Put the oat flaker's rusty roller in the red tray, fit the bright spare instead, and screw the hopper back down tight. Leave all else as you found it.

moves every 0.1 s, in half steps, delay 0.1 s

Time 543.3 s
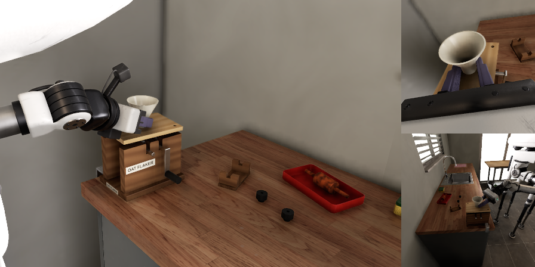C523 R474578448542539582588503453030e374567350

R499524498
hold
R498522499
R498520499
R498514499
R498504499
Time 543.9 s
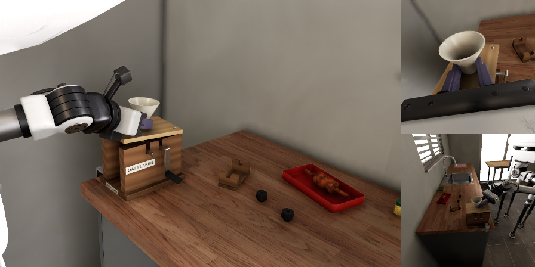C523 R474579448541539582589504454030e375568350

R498496499498500492500
R498488499503500491500
R498482499509498489500
R498482499510498491500
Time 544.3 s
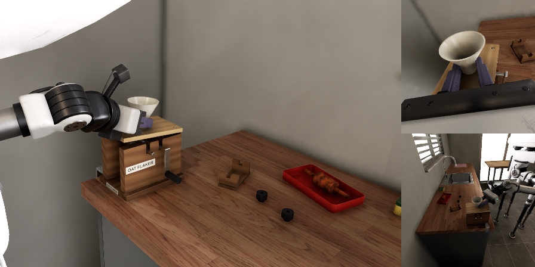C523 R474578448542538582589500454030e374569349

R500490500507498496500
R500496500
hold
hold
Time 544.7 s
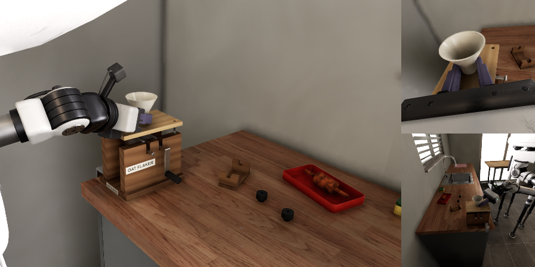C523 R473576448542533584589499455030e374573348

R502502499501500498500
R501504498
R501504498
hold
hold
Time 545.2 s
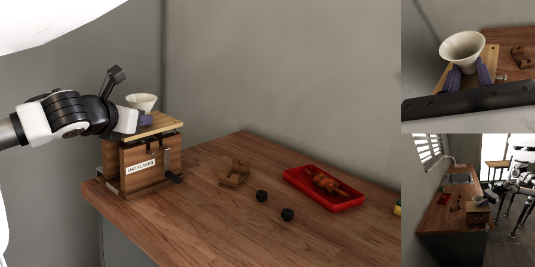C523 R474576448543532585589498455030e374575348

R500504500
R500510500
R500514500
R498516501
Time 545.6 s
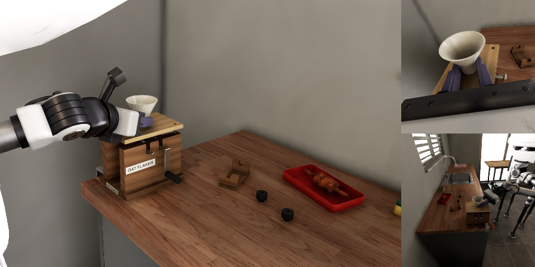C523 R474578448543532585589498455030e375576348

R498518501
R500518500
R500512500e499502498
Re498496499
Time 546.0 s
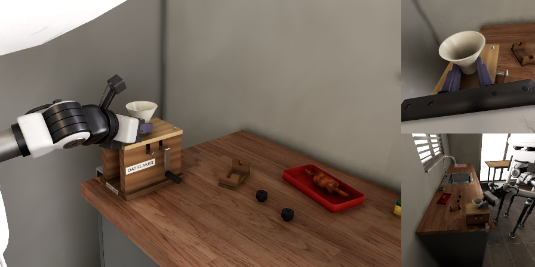C523 R474581448543532584589498455030e375579347

hold
hold
R500502500500500500520
R500500500500500500523
